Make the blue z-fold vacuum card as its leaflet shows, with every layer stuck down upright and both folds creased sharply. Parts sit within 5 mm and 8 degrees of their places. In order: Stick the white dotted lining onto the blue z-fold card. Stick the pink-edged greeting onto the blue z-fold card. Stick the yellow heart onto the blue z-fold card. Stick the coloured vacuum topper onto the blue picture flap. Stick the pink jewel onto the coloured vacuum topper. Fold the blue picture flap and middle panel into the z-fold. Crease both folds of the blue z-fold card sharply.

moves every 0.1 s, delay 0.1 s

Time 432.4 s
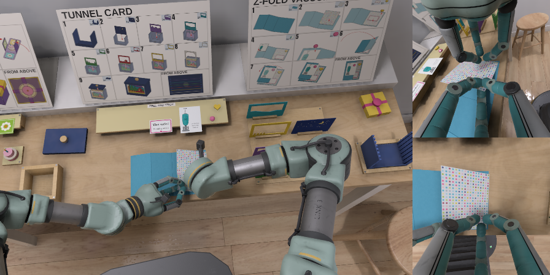C567 R498758325498597525591512459006t500489647i510505646m490506646e567687314 L481760319570552549560494420000t500509646i506498646m492496647e382688284

R499513500489500499500 L499504499499500511500
R500514499 L499502499499500508500
R500514499
R500514499
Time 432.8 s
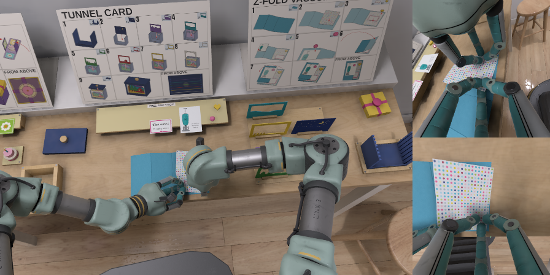C567 R498763325499599512591506458006t500489647i510505646m490506646e566688314 L480762319563561548560500420000t500509646i506498646m492496647e389680291

R500512498
R500508499500500500500
R501508499m498501502
Rm497501502
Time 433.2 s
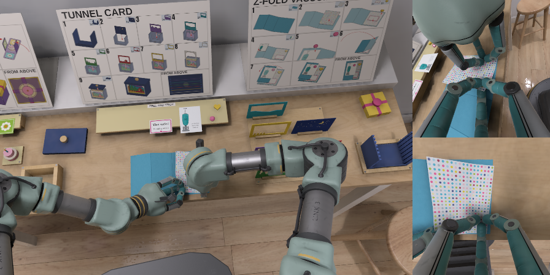C567 R497765325499599513591507458005t500490646i510506646m492505645e566690314 L480761319563561548561500420000t500509646i506497646m492496647e390679292

Rt500498501i500500501
Rm496501503
Rm495502503
R501504498t500497501
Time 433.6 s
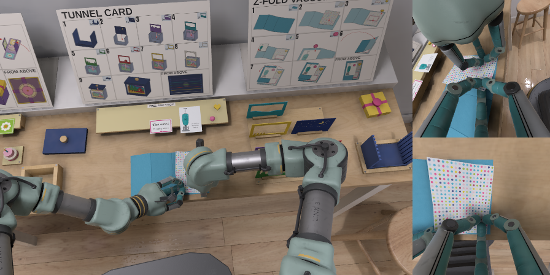C567 R497765325499599512591507458004t500490646i510506646m493505645e566690314 L480762319563561548561500420000t500509646i506497646m492496647e390679292

R501498499m494502503
R501493499m494503503
R501487498m494503504
R500486498t500501500m495503503 L500498498501499500500
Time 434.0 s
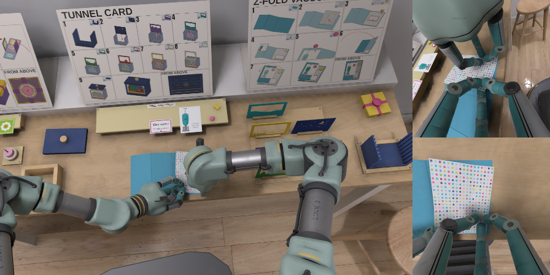C567 R497764325499599512591506458008t500487647i510506647m489506647e566689314 L480762319563562548561500420000t500509646i506498646m492496647e390679292

R500489498m500500501 L500498498501498500500
Rm503499499 L500499497500496500500
Rm503498498 L501499498500496500500
Rm503499498 L501499499500495500500
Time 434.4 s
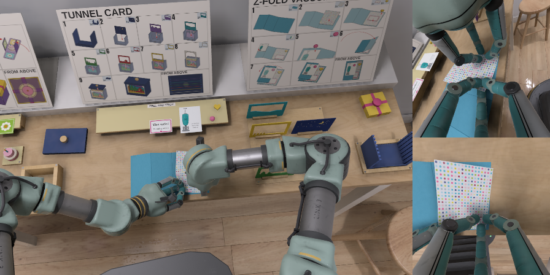C567 R498761325499599512591506458008t500488647i510506647m489506648e566687314 L480762319561561550563500423000t500509646i506498646m492496647e391680292

L501499499500496500500
L501499499500496500500
hold
hold
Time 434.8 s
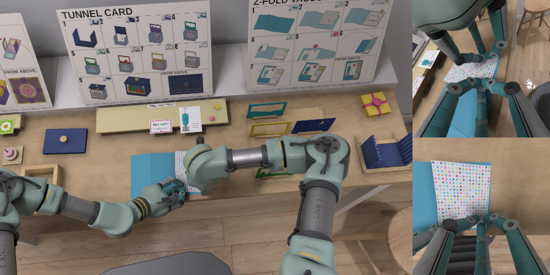C567 R498761325499599512591506458007t500488647i510506647m490506647e566687315 L480762319559562553567500425000t500509646i506498646m492496647e392680292

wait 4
R499499499
hold
hold
R499503498
R499507498
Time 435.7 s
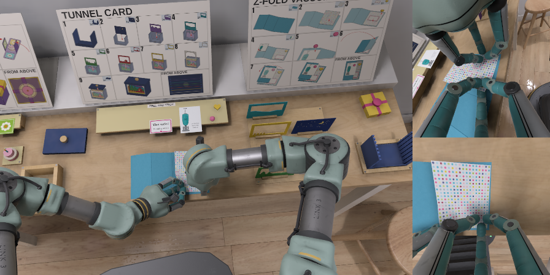C567 R497762325499599512591506458007t500488647i510506647m490506647e566687315 L480762319559562553567500426000t500509646i506498646m492496647e392680292

R499511497
R499512498
R500512497
R500510498 Lm507503496
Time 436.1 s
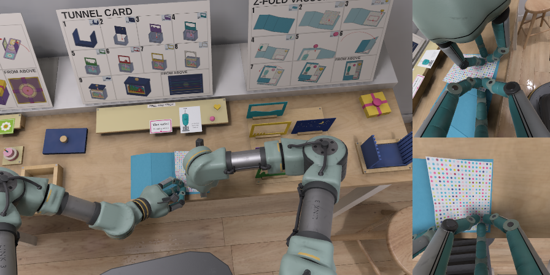C567 R497765325499599512591506458006t500488647i510506647m492505646e566690314 L480762319559562553567500426000t500509646i506498646m492496647e392680292

R500510498m498501501
R500510498 L499499499
Rm497501502
Rm496501502
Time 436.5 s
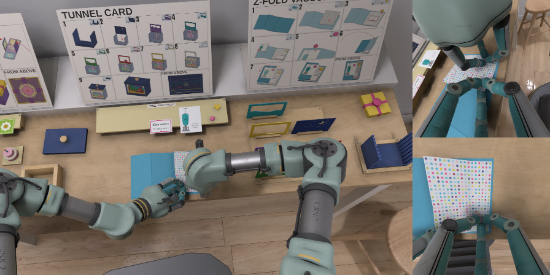C567 R497765325499599513591507458005t500489646i510506646m492505645e566690314 L481762319559561553567500426000t500509646i506497646m492496647e392680292

Ri500499501m496501503
Rm495502503 Lt500496498i494503496m508504495
Li493503496m509505495
Rt500499501
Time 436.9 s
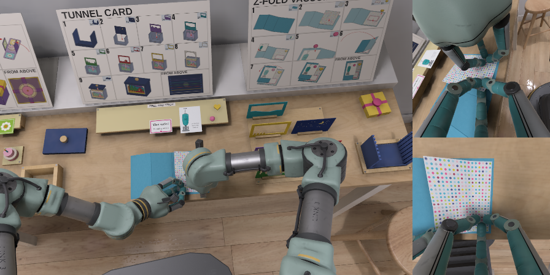C567 R497765325499599513591507458005t500489646i510506646m492505645e565690314 L480762319559561553567500426000t500509646i506497646m492496647e392680292

Rm494502504 L500499500t500497498i495503496m507504495
Ri500498501m493502504 L501498500t500503500i502498499m500500498
L502498501t500510501i510494501m493495499
Rm492503504 L502497501t500512501i512492501m490494500
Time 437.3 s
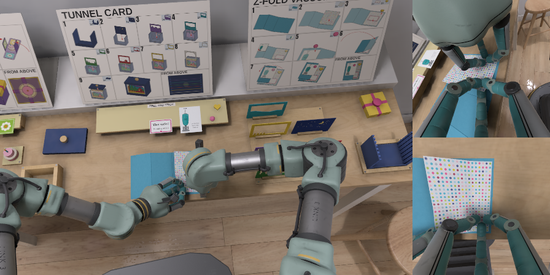C567 R497765325499599513591507458005t500489646i510506646m492505645e565690314 L481762319559561553567500426000t500509645i506497645m492496647e392680292

Rt500498501i501498501 L502497502t500511502i511494502m489493501
Rm491503505 L501497502t500505501m491494501
Lt500501500
L500498502m497496500
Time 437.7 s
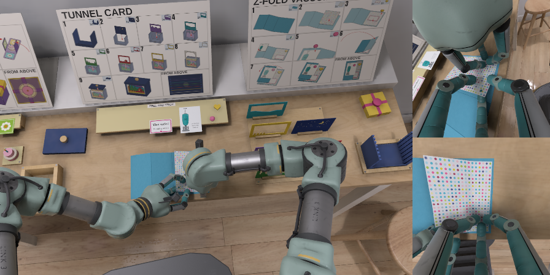C567 R497765325499599513591507458005t500489647i510506646m492505645e565690314 L481761319559561553567500425025t500521647i517490646m481491646e393680293

Rm490504505 Lm498496500
Ri501498501 Lm499496500
Rm489505505 Lm500496501
Lm501496501
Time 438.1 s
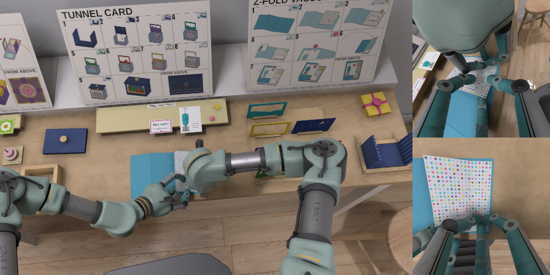C567 R497765325499599513591507458005t500488647i510506646m492504646e565690314 L482761320559562553567500426027t500521646i518490647m479490646e393680293

Rm488505505
Rm488506506 Lm502496501
Ri502498501m487506506
Lm502500500
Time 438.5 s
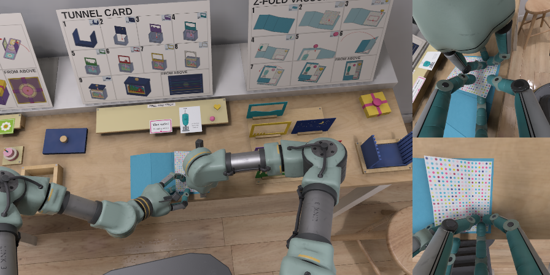C567 R497765325499599513591507458005t500489647i509506646m492504645e565690314 L481761320558562553567500426027t500521646i518490647m480486647e393679293

Rm486506506 Lm501503500
Rm486507506
Rm485507506
L500500499
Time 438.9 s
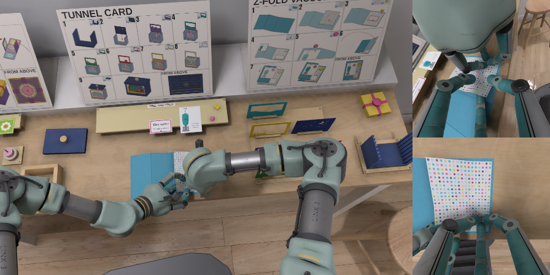C567 R497765325499599513591507458005t500489647i509505646m492505645e565690314 L481761320559561553567500426026t500521646i518490647m481488647e393679293

Rm484507507
Ri503500502
hold
Rm483508507
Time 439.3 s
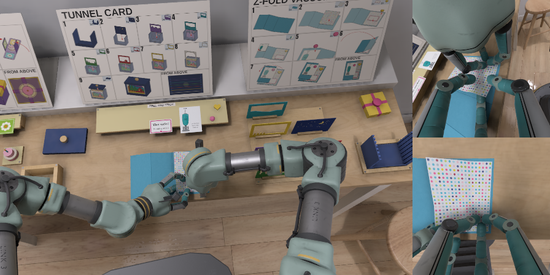C567 R497765325499599513591507458005t500489647i509505646m492505645e565690314 L481761320559561553567500426026t500521646i518490647m481489647e393680293

L500499500
Rm482508508
Ri504501502 L496498499
Rm481509508 L493498498
L489497497
Ri504502502m480509508 L488497497
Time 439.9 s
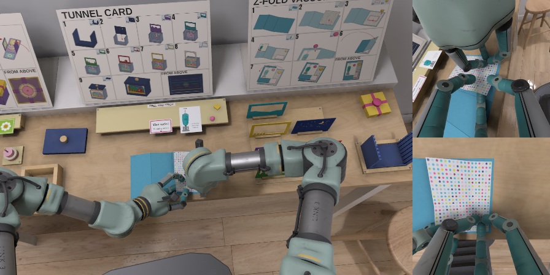C567 R497765325499599513591507458004t500489647i509505646m492505646e565690314 L480761320559561553567500426026t500521646i518490647m481489647e392679293

Rt500498501 L488497497
Rm479510508 L488497497
Ri505502502 L488496498
Ri505503502m478510508 L489495498
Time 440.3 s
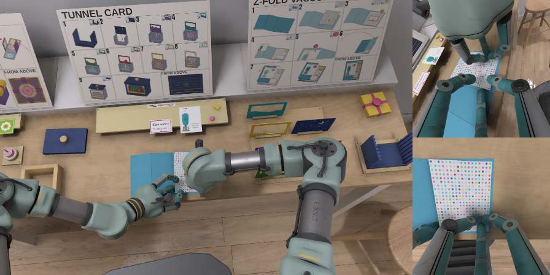C567 R497765325499599513591507458005t500489647i509505646m492505646e565690314 L476760319559561553567500426026t500521646i518490647m481489647e389679291

L492495499
Rm477510508
Rt500497501
Rm476510508
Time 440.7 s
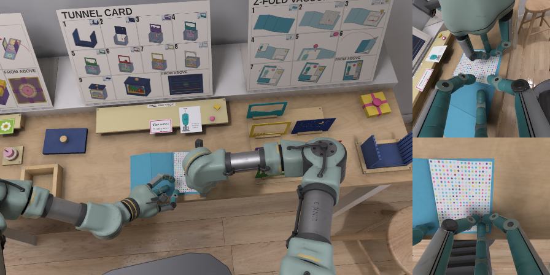C567 R497765325499599513591507458006t500488647i510506646m492505646e565690314 L474759319559561553567500426026t500521646i518490647m481489647e386677290

Rm476511508
Ri504503502
Rm475511509
hold
Rm474511509 L500500500
hold
Ri504503502m473511509
hold
Rt500499501
Rm472512509
Ri504503502
Rm471512509 L495495500500501500500t500496500i495502500m505503499
Rt500499500 L488487499500502501500
R502506497i503502502 L481481501501507503500t500496500i495503500m505503500
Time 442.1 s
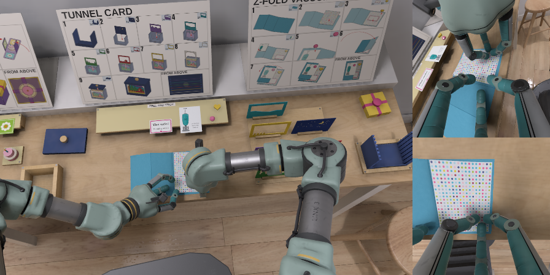C567 R497765325498599513591507458007t500488647i511506647m492506646e565690314 L473758319559561553567500425025t500520646i518490647m482489647e385677290

R502499496m470512509 L480481504503513505500t500495500i495503500m504503500
R501493498 L481484507504518507500i497502500m504502500
R500490500t500501500i499500500 L483486508504520509500t500492497i490506495m510506495
R499491509i497498499m478510505 L484487507504521509500t500498500i499501500m502501500
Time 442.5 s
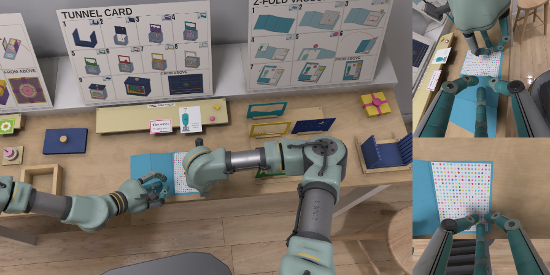C567 R497763325499599512591506458017t500487647i513508648m481509651e566688315 L466753320562564545554506416011t500514646i511493647m488493647e379665288

R497494523i497498498m488507502 L484487507504521509500
R496498530m498502500 L484488507504521509500m497498502
R496501529m513495497 L484487508504521509500m498499501
R497506520m521491494 L484488508504521509500i501499500
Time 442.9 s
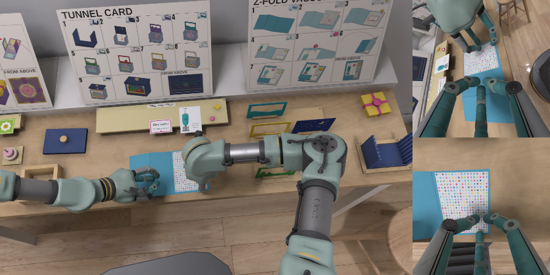C567 R496762333499599512591506458025t500488647i510506647m466516654e564687316 L461749323565568533531515406007t500512646i510494647m490494646e378655287

R499511510m522490493 L485488508504521509500
R500513503 L485488507504521509500e493496495
R500511500m509496496 L485487507504521509500e491502494
R501509499m504499498 L484488508504521510500e489507493
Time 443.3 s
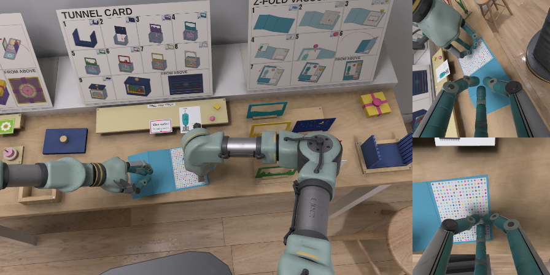C567 R495765336499599512591506458007t500488647i510506646m490505646e562689315 L456745325565574520505522403008t500512646i511494647m489494646e376651285

Rm502500500 L484489509504521510500e489513493
L484489509504521510500e492513495
Ri500499501m500500501 L484489509504521509500e495512497
R502507499m498501501 L486489508504520509500e499510500
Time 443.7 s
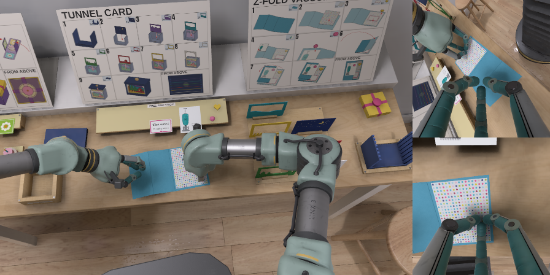C567 R495765337498599513591507458004t500489646i510507646m493505645e563689315 L450741328559580508478526406009t500512646i511494647m489494646e373655283

L489490506503517507500e502506502
Rt500498501i501498501m497502502 L492493504502512506500
Rm497502502
Rm496502502
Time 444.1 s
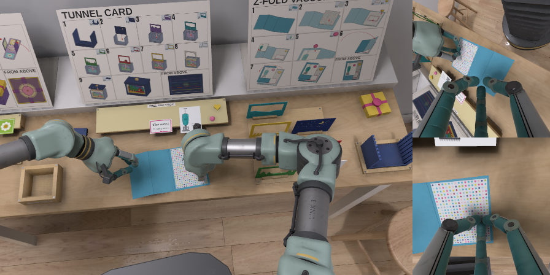C567 R495765337499599513591507458004t500490646i509506646m493504645e563689315 L446739330554584501460526412009t500512646i511494647m489494646e373655283

R501507498 L500499500500501500500
Ri502498502m495503503
Rt500497501
Ri503498502m494504504
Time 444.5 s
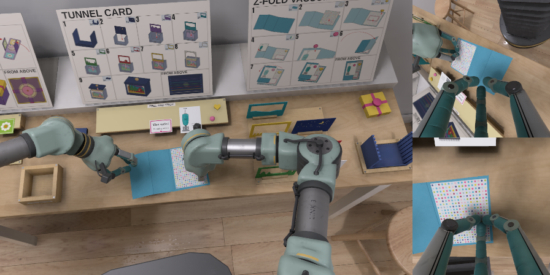C567 R495765337499599513591507458004t500489646i509506646m492504645e563689315 L446739330553585500458526413009t500512646i511494647m489494646e373655284

R501506498499499500500t500497502
R501498497499494500500m494505504
R501490498500489500500i504498502m494506504
R500484498500490500500i504499502m493506504
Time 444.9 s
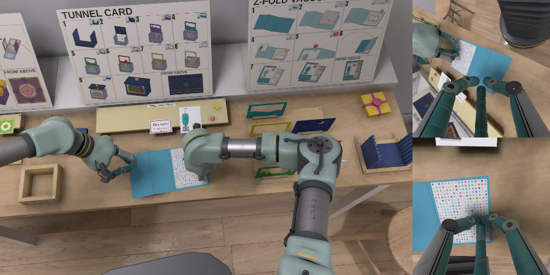C567 R495765337498599512593506463008t500487648i511504647m490506647e563688315 L446739330553585500458526413009t500512646i511494647m489494646e373655284

R499481501t500501499i500501499
R493484510m501499499
R486490521t500502499i498502499m504497498
R480498532
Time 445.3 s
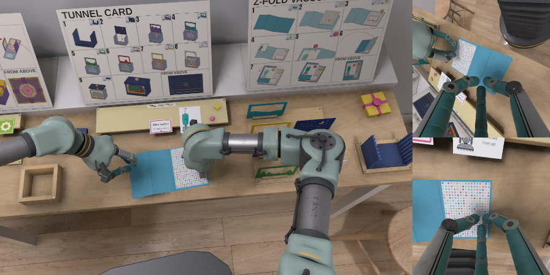C567 R494760340498599512595506468010t500488647i510505647m487508648e562685317 L446739330553585500458526413009t500512646i511494647m489494646e373655284

R478504535m503498498
R484510527
R491514515
R497515506 L501498498
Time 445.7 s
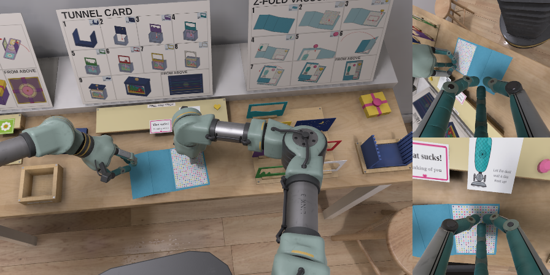C567 R488763350498599511595506468007t500489647i510506647m490506646e553687319 L446739330553585500458526413009t500512646i511494647m489494646e373655284

R499514501
R500511499
R501509498
Rm498501501
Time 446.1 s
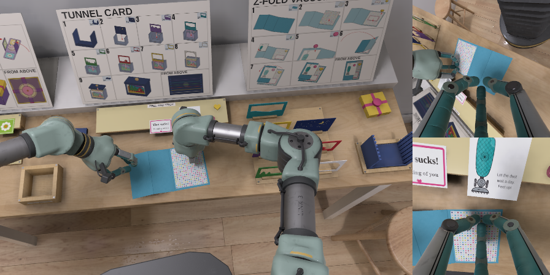C567 R487765351497599512595506468006t500489647i509506646m492505645e552689318 L446738330553585500458526413009t500512646i511494647m489494646e373655284

Rm498501502
Ri501499500m497501502
R501507498t500499500
R501499498
R501491498m496501503
